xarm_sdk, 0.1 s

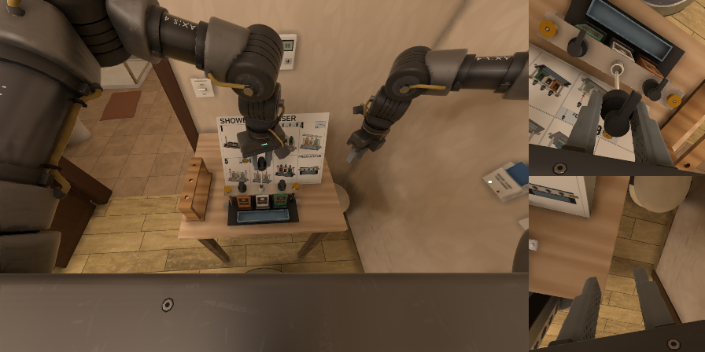R 524 -314 1010, 0 0 -100, 48 -88 0, 34. L 448 7 1071, 0 0 -100, -35 94 0, 29. Base. Head 0 56. Camera 121 0 1495, 56 0 -83, 0 -100 0
right.set_servo_cartesian([523.9, -313.8, 1010.5, -179.9, 0.1, 28.6])
right.set_gripper_position(260)
left.set_servo_cartesian([448.5, 7.4, 1070.9, 179.9, 0.1, -159.5])
left.set_gripper_position(222)
base.move(0.0, 0.0, 0.0)
head.move(-0.1, 56.2)

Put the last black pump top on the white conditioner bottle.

right.set_servo_cartesian([523.8, -313.8, 1010.5, -179.9, 0.0, 28.7])
left.set_servo_cartesian([448.6, 7.3, 1042.1, 179.8, 0.1, -159.5])
left.set_gripper_position(0)
base.move(0.1, 0.0, 0.0)
